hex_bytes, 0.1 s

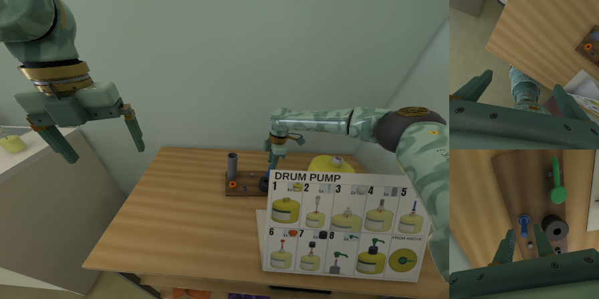R 207 451 481, 1 100 -1, -2 -1 -100, 34. L -234 184 235, 0 100 0, 96 0 29, 110. Base. Camera 546, 0 61 79, 100 0 0

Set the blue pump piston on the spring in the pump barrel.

80680781F800800800B1C800800800800800800000800800800
